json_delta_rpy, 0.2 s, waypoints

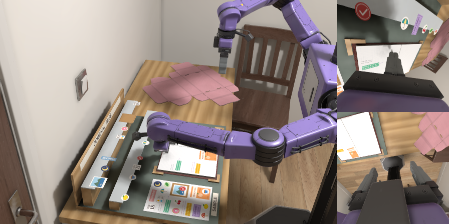R 459 -80 285, 0 0 -100, 0 -100 0, 94. L 635 229 82, 0 -57 -82, 1 -82 57, 0. Base. Camera 455 1256 919, 14 -82 -55, -98 -18 2

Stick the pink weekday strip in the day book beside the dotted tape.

{"right": {"position": {"x": 0.0, "y": -0.1, "z": 0.0}}, "left": {"position": {"x": -0.4, "y": 3.2, "z": -9.2}, "rotation": {"roll": 0.0, "pitch": 0.0, "yaw": 0.1}}}
